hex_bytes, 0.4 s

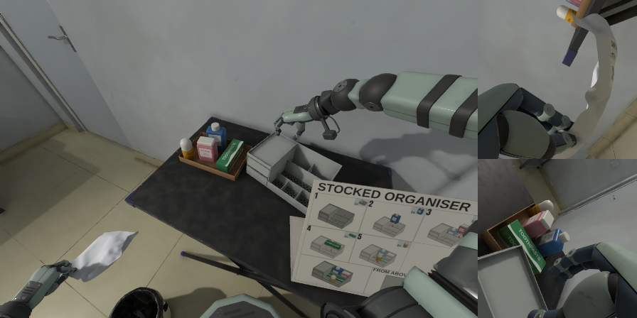R 154 364 455, -1 98 20, -90 -10 42, 40, tips 12 13 105, 20 66 106, 6 65 105, -8 34 55. L -499 615 131, -10 84 53, -23 50 -84, 0, tips 12 -33 104, 22 -39 105, 5 -40 105, -8 -36 47. Base. Head -12 46. Camera 1329, 0 72 69, 100 0 0

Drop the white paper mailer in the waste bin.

8008008008008008007F280080080080080080080080080080080080092DB5EAB44CB6E584BFFF800800800800800800800800800800800800800800800800800
